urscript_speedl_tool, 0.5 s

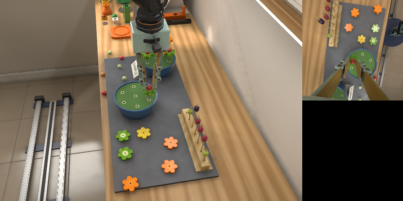R -2 678 771, 0 100 0, -99 0 -17, 29. Camera 1648, 1 71 70, 100 -1 0

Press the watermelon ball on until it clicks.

speedl(in_tool([0.001, 0.000, -0.010, 0.00, 0.00, 0.00]), a=5)
rq_move(214)
